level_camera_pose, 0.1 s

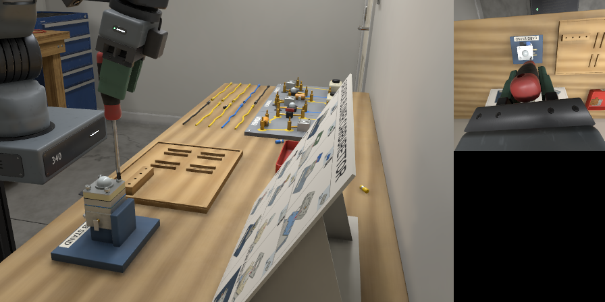R -155 139 624, -30 95 6, 13 -2 99, 33. Base. Camera 1221, 0 36 93, 100 -1 0
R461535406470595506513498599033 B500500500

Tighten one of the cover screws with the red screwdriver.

R461534405474595516548499587000
